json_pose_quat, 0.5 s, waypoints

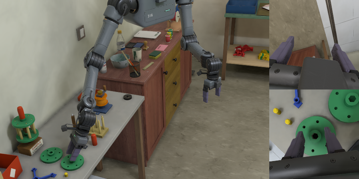R 309 -787 51, -10 -52 -85, -98 17 0, 49. L 459 61 97, 0 0 -100, 0 -100 0, 94. Base. Camera 1514 -1219 1092, -71 50 -49, 60 79 -7
{"right": {"position": [0.309, -0.787, 0.051], "rotation": [0.212, 0.619, -0.736, 0.175], "gripper": 0.049}, "left": {"position": [0.459, 0.061, 0.097], "rotation": [0.000, -1.000, 0.000, 0.000], "gripper": 0.094}, "base": [0.000, 0.000, 0.000]}

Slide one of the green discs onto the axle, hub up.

{"right": {"position": [0.310, -0.786, 0.031], "rotation": [0.211, 0.617, -0.737, 0.181]}, "left": {"position": [0.459, 0.060, 0.098]}}
